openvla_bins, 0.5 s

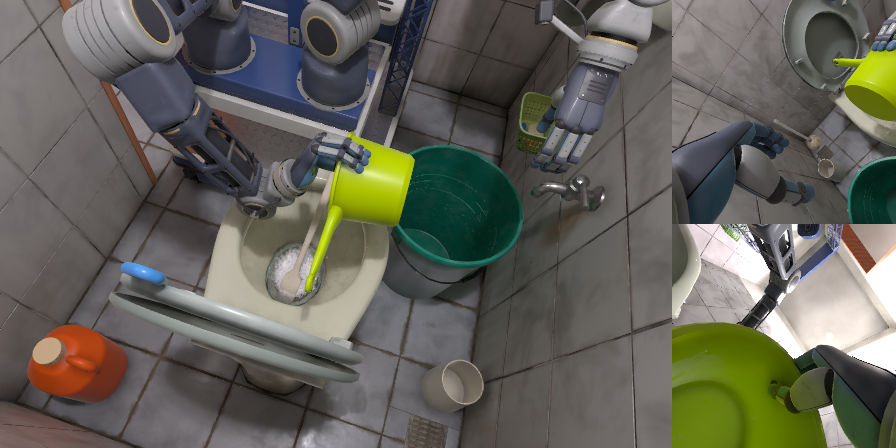R 41 -100 648, 95 19 -23, -3 -69 -72, 0, tips 14 35 103, 17 44 105, 4 41 104, -9 35 100. L 292 -113 597, -10 47 88, 29 -83 47, 55, tips 13 -5 105, 18 -72 105, 3 -73 105, -10 -74 102. Camera 1165, 10 -47 -88

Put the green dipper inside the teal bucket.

167 124 143 77 80 159 0 128 128 128 128 128 128 128 128 128 128 127 127 125 131 85 148 110 98 144 128 127 128 128 130 128 128 130 128 128 129 128
